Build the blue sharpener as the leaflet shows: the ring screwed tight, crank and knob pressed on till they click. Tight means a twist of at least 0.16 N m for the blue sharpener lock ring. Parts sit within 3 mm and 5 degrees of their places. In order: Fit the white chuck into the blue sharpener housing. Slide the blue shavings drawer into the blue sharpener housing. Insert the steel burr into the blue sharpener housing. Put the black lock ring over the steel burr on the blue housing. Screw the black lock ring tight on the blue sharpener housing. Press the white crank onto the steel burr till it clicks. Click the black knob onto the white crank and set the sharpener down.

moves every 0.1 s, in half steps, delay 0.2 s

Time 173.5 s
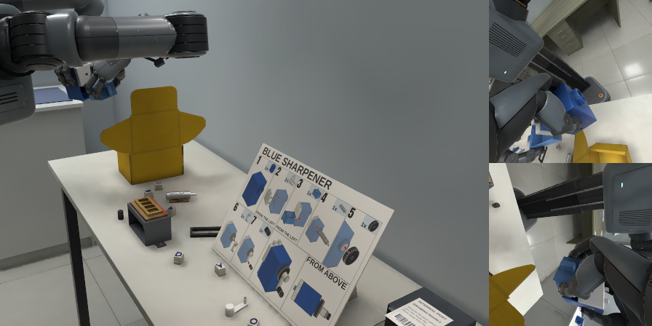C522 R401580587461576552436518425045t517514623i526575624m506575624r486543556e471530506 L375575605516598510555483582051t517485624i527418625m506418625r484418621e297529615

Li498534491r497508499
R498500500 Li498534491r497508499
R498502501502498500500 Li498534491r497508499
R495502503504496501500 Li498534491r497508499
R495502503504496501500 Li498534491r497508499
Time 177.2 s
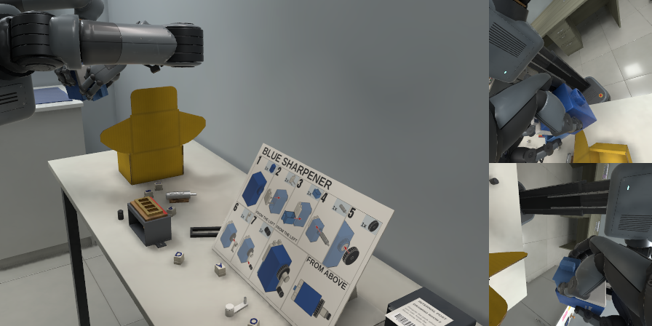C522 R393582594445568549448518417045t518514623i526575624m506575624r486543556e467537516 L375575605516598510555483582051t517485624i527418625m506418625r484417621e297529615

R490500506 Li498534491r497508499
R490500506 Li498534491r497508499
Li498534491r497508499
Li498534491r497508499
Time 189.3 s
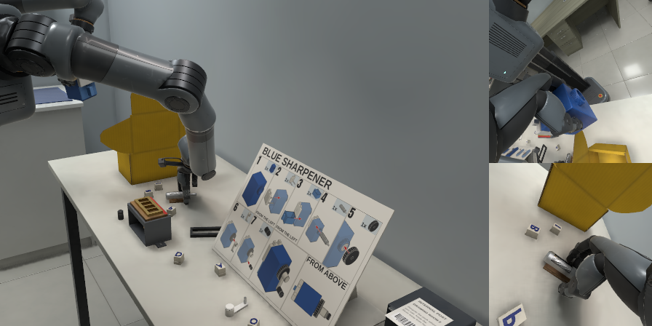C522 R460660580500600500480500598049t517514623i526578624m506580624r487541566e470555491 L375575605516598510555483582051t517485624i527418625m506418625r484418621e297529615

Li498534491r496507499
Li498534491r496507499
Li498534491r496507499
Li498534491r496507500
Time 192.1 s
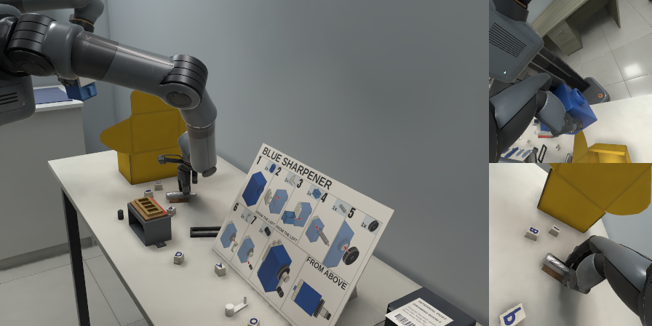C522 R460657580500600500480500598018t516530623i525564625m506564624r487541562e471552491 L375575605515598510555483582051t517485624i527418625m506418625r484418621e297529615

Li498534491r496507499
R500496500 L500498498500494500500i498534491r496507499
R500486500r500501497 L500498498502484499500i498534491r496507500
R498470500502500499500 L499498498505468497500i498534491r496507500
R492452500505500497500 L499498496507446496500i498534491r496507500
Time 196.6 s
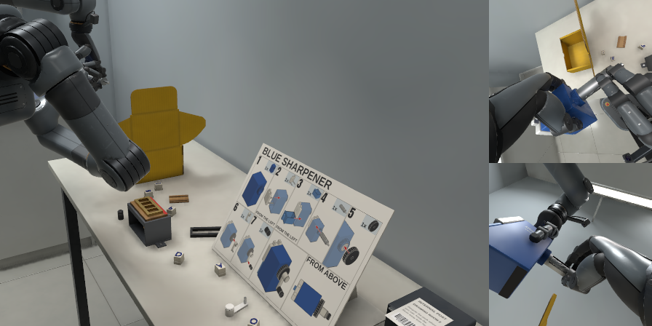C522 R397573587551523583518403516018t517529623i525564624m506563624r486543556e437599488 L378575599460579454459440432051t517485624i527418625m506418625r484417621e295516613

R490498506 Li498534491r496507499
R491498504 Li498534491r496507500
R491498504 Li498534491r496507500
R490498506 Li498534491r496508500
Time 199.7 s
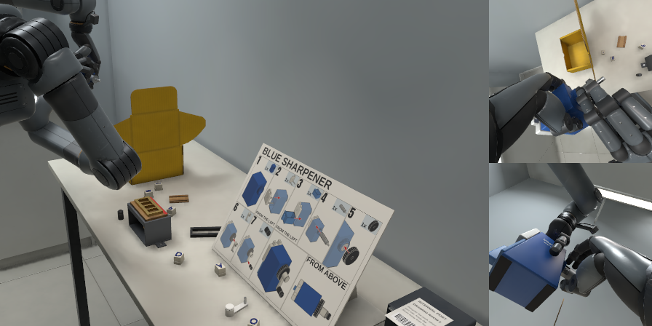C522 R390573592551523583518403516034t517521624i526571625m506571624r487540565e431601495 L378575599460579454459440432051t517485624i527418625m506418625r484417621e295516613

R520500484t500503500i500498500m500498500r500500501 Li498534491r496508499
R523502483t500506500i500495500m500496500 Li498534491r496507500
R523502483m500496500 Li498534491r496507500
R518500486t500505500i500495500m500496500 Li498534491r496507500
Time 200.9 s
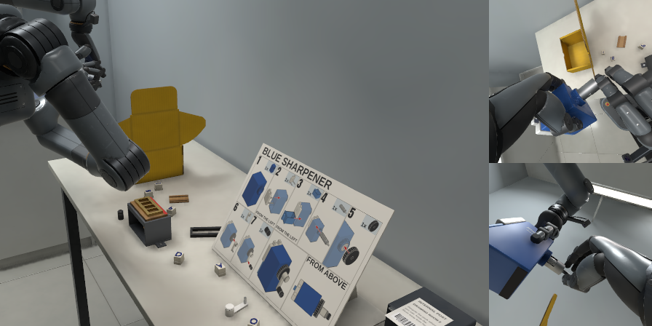C522 R397573587551523583518403516008t517536622i525559624m506562623r487540566e437598488 L378575599460579454459440432051t517485624i527418625m506418625r484417621e295516613

R490498506t499490503 Li498534491r496508499
R490500506i500503501 Li498534491r496508499
R490500506t500499500 Li498534491r496508499
R491498504 Li498534491r496507499
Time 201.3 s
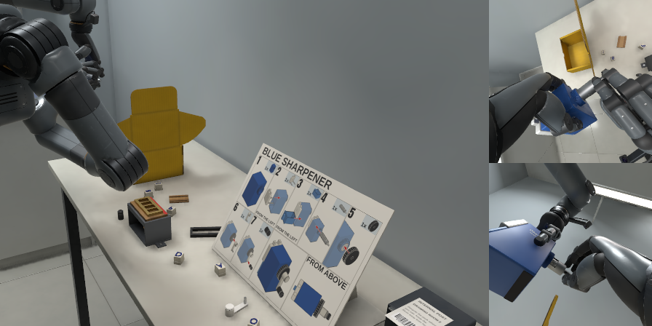C522 R396573589551523583518403516016t517531624i525563625m506562624r487540567e436599490 L378575599460579454459440432051t517485624i527418625m506418625r484418621e295516613

R491498504i500499500 Li498534491r496507499
R488500505 Li498534491r496507500
R488500505 Li498534491r496507500
R490498506 Li498534491r496507500
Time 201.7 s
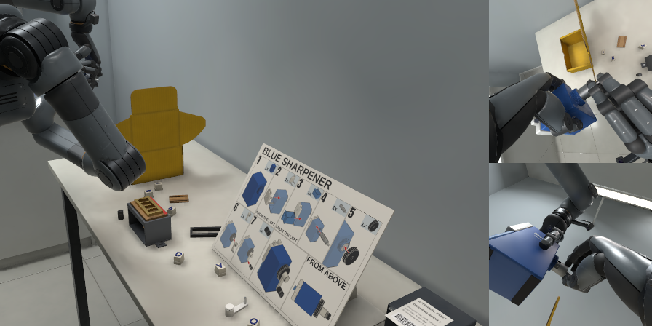C522 R393573590552523582518403516016t517531624i525563625m506563624r487540567e434600492 L378575599460579454459440432051t517485624i527418625m506418625r484417621e295516613

R490498506 Li498534491r496508499
R490498506 Li498534491r496508499
R490500506 Li498534491r496508499
R491500504i500498499 Li498534491r496507500
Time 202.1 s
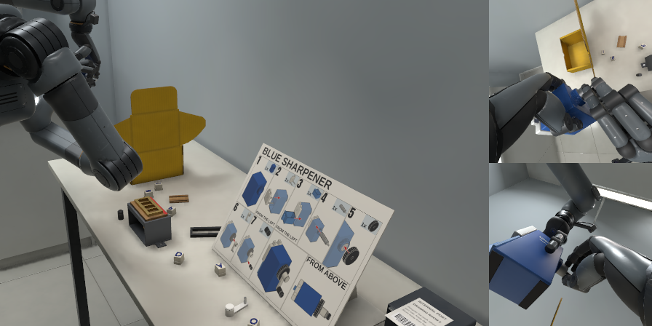C522 R391573591551523583518403516016t517531624i525563625m506563624r487540567e432601493 L378575599460579454459440432051t517485624i527418625m506418625r484418621e295516613

R491498504 Li498534491r496507500
R490498506 Li498534491r496507500
R490500506 Li498534491r496508499
R490500506 Li498534491r496508499
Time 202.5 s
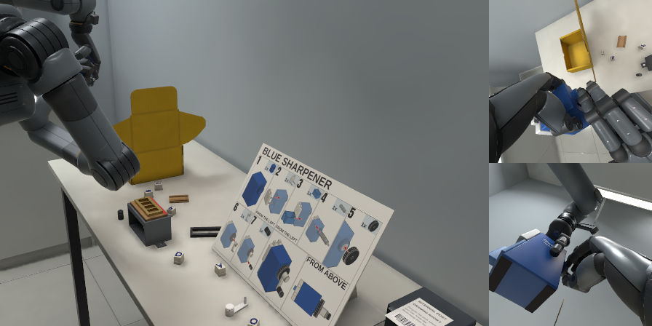C522 R389573593552523582518403516016t517531624i525563625m506563624r487540567e430601495 L378575599460579454459439432051t517485624i527418625m506418625r484417621e295516613

Li498534491r496508499
R501500496 L500498498i498534491r496508499
Ri500497499 Li498534491r496508499
Ri500497500 Li498534491r496508499
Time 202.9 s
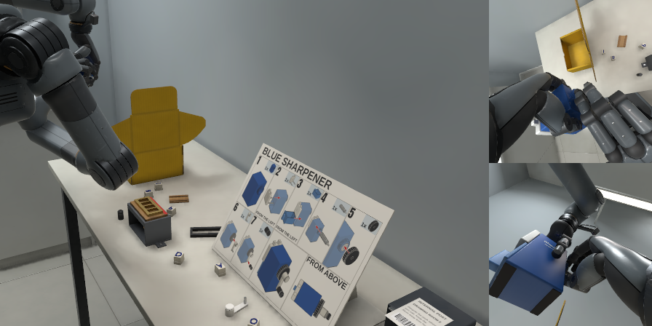C522 R389573593552523582518403516016t516531624i525563624m506563624r487540567e429602496 L378575600460579454459439432051t516485624i527418625m506417625r484417621e295516613

Li498534491r496508499
Li498534491r496508499
Li498534491r496508499
R502500499 Li498534491r496508499
R508500494 Li498534491r496508500
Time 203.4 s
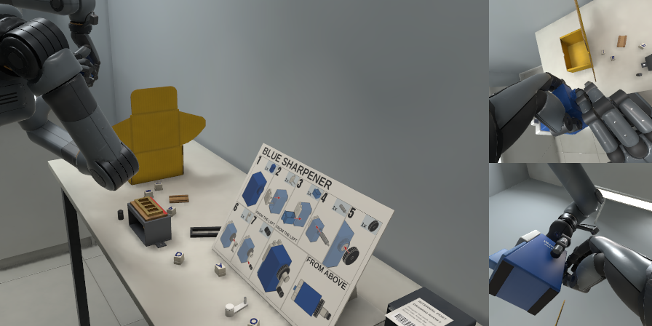C522 R389573593552523582518403516015t517531624i525562625m506563624r487540567e429602495 L378575599460579454459439432051t516485624i527418625m506417625r484417621e295516613

R519504488 Li498534491r496508500
R536510480498504501500i500499499 Li498534491r496508500
R556516474496508507500t500496500i500505500m500504500 Li498534491r496508499
R573528470494512515500t500490500i501512500m500510500 Li498534491r496508499
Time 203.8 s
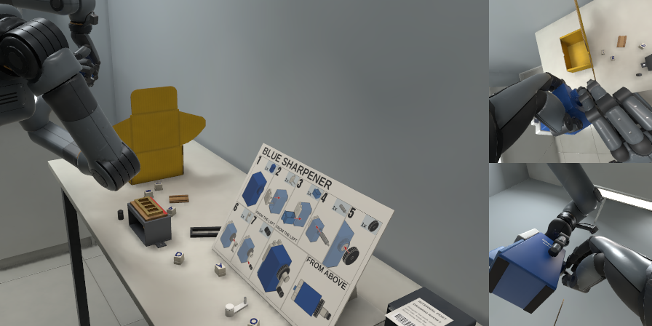C522 R392573591552524582518403517015t517531624i525561625m506563624r487540567e433601492 L378575599460579454459440432051t517485624i527418625m506418625r484417621e295516613

R588538470491516520500t500485500i502517500m500515500 Li498534491r496508499
R597546472490518524500t500482500i502518500m500518500e522484444 Li498534491r496508499
R601550473490522526500t500482500i502518500m500518500e519484447 Li498534491r496508499
R604552471487524528500e513484448 Li498534491r496508499
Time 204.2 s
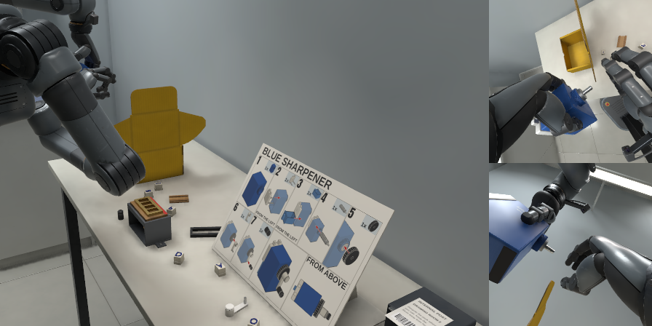C522 R409581585555535576532407520037t517520624i526574624m506574624r487540567e438598479 L378575599460579454459440432051t517485624i527418625m506418625r484417621e295516613

R606554472487524528500 Li498534491r496507500
R606554472487522528500 Li498534491r496507500
R606554472487522528500 Li498534491r496507500
R606554472487524528500e508482465 Li498534491r496508499
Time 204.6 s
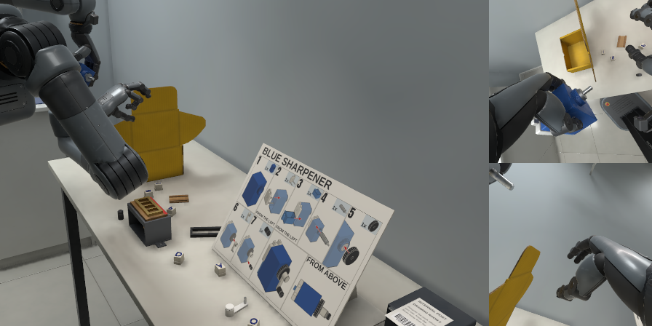C522 R432593579558553562553418520067t517505624i527588624m506589624r487540567e440594467 L378575599460579454459440432051t517485624i527418625m506418625r484417621e295516613

R605554474487524528500e510482474 Li498534491r496508499
R607554474487524528500e508484477 Li498534491r496508499
R607554472485522527500e507488481 Li498534491r496508499
R607554472485522527500e507490487 Li498534491r496508499
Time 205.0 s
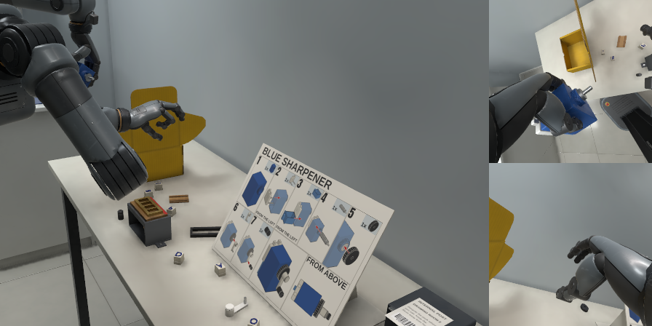C522 R455605572553570547573433517068t517505624i527589624m506589624r487540567e442589460 L378575599460579454459440432051t517485624i527418625m506418625r484417621e295516613

R607556472487524528500e507490496 Li498534491r496508499
R607554472487524528500e510492502 Li498534491r496507500
R609554473487522528500e512494509 Li498534491r496507500
R609556475487522528500e514496518 Li498534491r496507500
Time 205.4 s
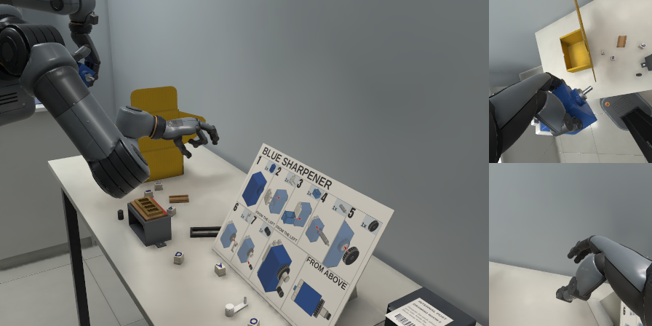C522 R479618565544584531587452509068t517505624i527589624m506589624r487540567e444587459 L378575599460579454459440432051t517485624i527418625m506418625r484418621e295516613

R609556475487522528500e516496527 Li498534491r496508499
R609554473487522528500e518496535 Li498534491r496508499
R609554473487522528500e522496544 Li498534491r496508499
R607556472487522528500e524496555 Li498534491r496508499
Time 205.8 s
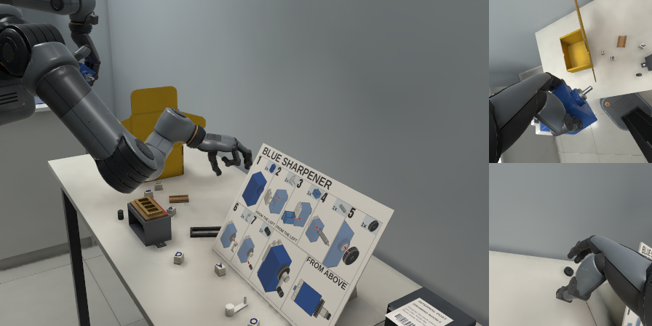C522 R502630559528595517596472497068t517505624i527589624m506589624r487540567e448586464 L378575599460579454459440432051t517485624i527418625m506418625r484417621e295516613

R605554476488520526500e523494565 Li498534491r496508499
R596548478488520524500e522490571 Li498534491r496508499
R578540482491516520500 Li498534491r496507500
R555528486493510513500 Li498534491r496507500
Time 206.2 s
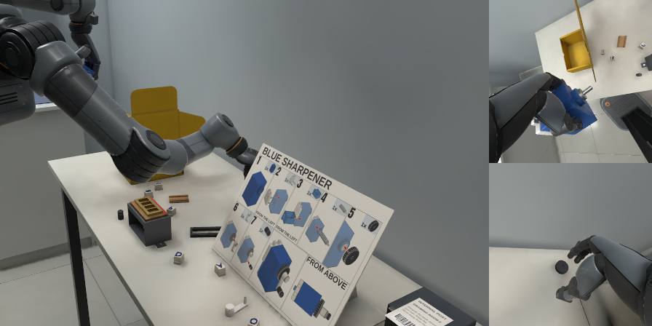C522 R525642553510599505598491483068t517505624i527589624m506589624r487540567e453584477 L378575599460579454459440432051t517485624i527418625m506418625r484418621e295516613

R533516491496506507500 Li498534491r496507500
R513508497 Li498534491r496508499
Li498534491r496508499
Li498534491r496508499
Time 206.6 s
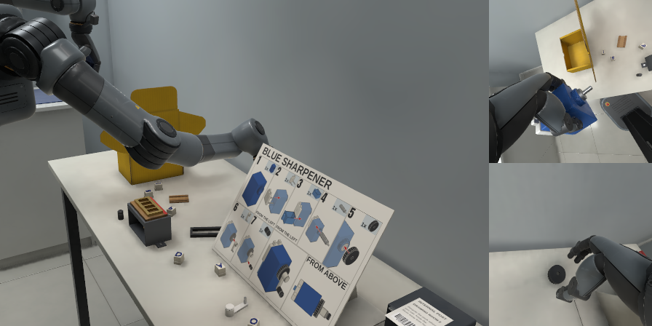C522 R536648550500600500597500476068t517505624i527589624m506589624r487540567e455583486 L378575599460579454459440432051t517485624i527418625m506418625r484417621e295516613

Li498534491r496508499
Rt500505500i500496500m500496500 Li498534491r496508499
R502504500i500497500m500498500 Li498534491r496508499
R501510502t500503500i500496500m500497500 Li498534491r496507500
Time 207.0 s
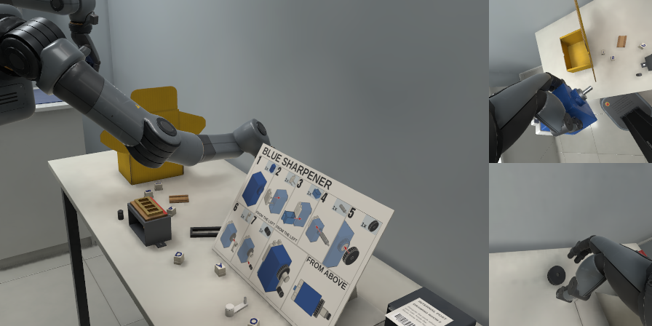C522 R536648550500600500597500476067t517505624i527588624m506588624r487540567e455583486 L378575599460579454459440432051t517485624i527418625m506418625r484418621e295516613

R501510502t500505500i500497500m500497500 Li498534491r496507500
R501510502t500501500i500499500m500498500 Li498534491r496507500
R501510502t500507500i500496500m500497500r500500499 Li498534491r496508499
R501510502t500499500i500500501m500499500r500500501 Li498534491r496508499
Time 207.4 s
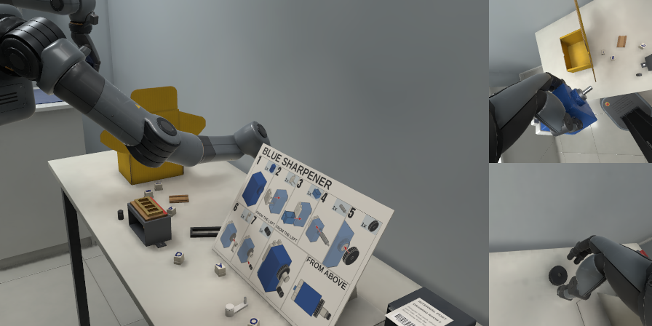C522 R536650550500600500597500476057t517511624i527584624m506585624r487540567e455583487 L378575599460579454459440432051t517485624i527418625m506418625r484417621e295516613

R502510500r500500501 Li498534491r496508499
R502510500i500502500m500501500r500500501 Li498534491r496508499
R502510500t500498500 Li498534491r496508499
R501510502 Li498534491r496508499
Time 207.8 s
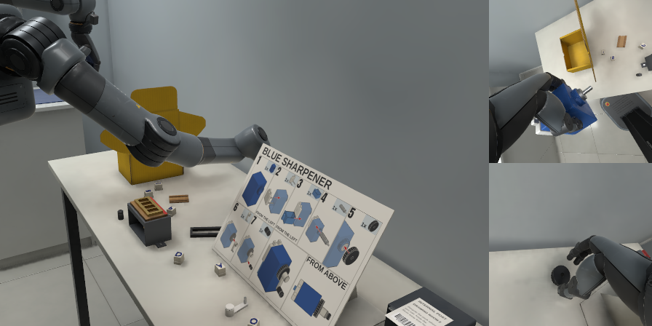C522 R537653551500600500597500476057t517510624i527584625m506584624r487540567e454584489 L378575599460579454459440432051t517485624i527418625m506418625r484417621e295516613

R501510502 Li498534491r496507500
R501510502 Li498534491r496507500
R501510502 Li498534491r496507500
R500510500 Li498534491r496508499
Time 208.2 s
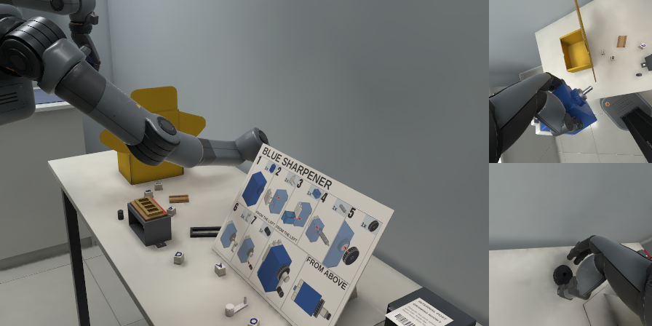C522 R537655551500600500597500476058t517510624i527584625m506584624r487540567e454584491 L378575599460579454459440432051t517485624i527418625m506418625r484417621e295516613

R500510498498500500500 Li498534491r496508499
R500510498 Li498534491r496508499
R500510500 Li498534491r496508499
R500510500 Li498534491r496508499
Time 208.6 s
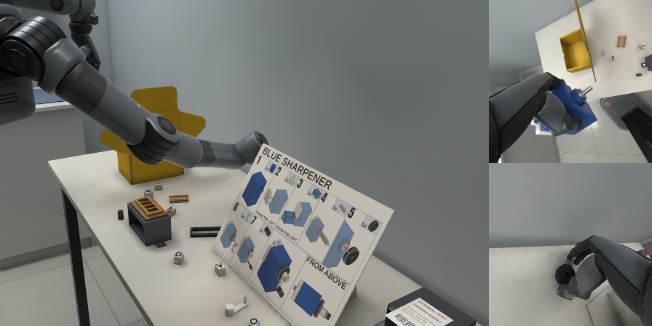C522 R537658551500600499597499476058t517510624i527584625m506584624r487540567e453584493 L378575599460579454459440432051t517485624i527418625m506418625r484417621e295516613

R500510500 Li498534491r496508499
R498510500 Li498534491r496507500
R499510498 Li498534491r496507500
R500500498 Li498534491r496507500
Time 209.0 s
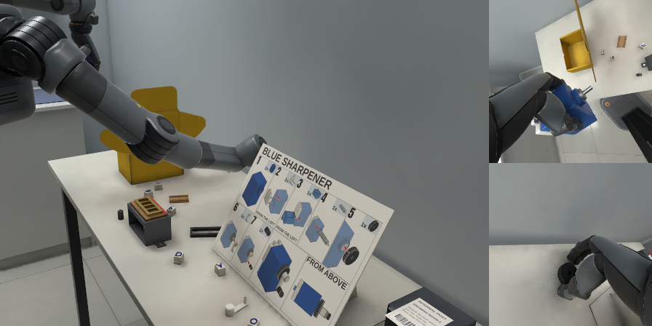C522 R537660552501600499597499476059t516510624i527584625m506584624r487540567e453585495 L378575599460579454459440432051t517485624i527418625m506418625r484417621e295516613

Li498534491r496508499
R500500500 Li498534491r496508499
Li498534491r496508499
Li498534491r496508499
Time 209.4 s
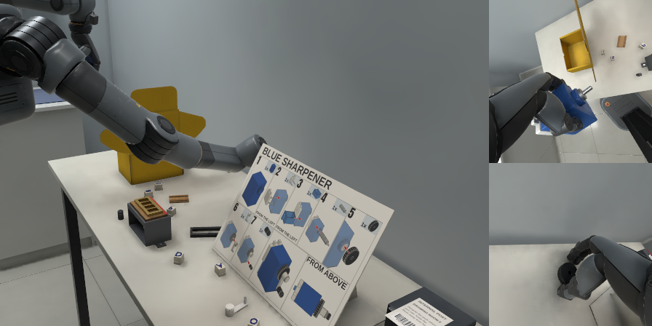C522 R537660552500600499597499476059t516509624i527584625m506584624r487540567e453585495 L378575599460579454459439432051t517485624i527418625m506418625r484417621e295516613

Li498534491r496508499
Li498534491r496508499
Li498534491r496507500
R500498498t500504500i500496500m500496500 Li498534491r496507500
Rt500505500i500495500m500495500 Li498534491r496507500
